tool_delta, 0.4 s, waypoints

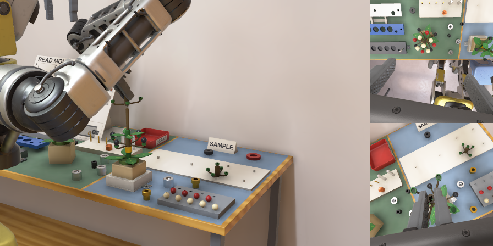R -154 277 1234, 42 79 44, 73 0 -69, 11. L -358 85 1405, 0 100 0, 74 0 -67, 110. Base. Camera 527, 0 28 96, 100 0 0

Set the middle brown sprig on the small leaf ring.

R486500519500499499499 L500500500 B500500500
